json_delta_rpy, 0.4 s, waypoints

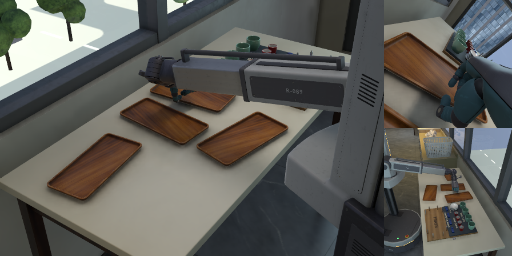R 765 110 849, 8 -19 -98, 35 -91 21, 5, tips 18 31 104, 18 65 105, 6 37 86, -9 31 79, -19 32 71. Base. Camera -576 891 1755, 71 -43 -56, -53 -85 -2

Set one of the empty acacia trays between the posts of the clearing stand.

{"arm": {"position": {"x": -0.1, "y": 2.1, "z": -21.7}, "thumb": {"thumb_x": 0.0, "thumb_y": 0.9, "thumb_z": 0.0}, "index": {"index_x": 0.1, "index_y": -0.2, "index_z": -0.8}, "middle": {"middle_x": -0.1, "middle_y": 0.4, "middle_z": 0.5}, "ring": {"ring_x": 1.0, "ring_y": 0.0, "ring_z": -1.1}, "little": {"little_x": 0.5, "little_y": 0.2, "little_z": 0.5}}}
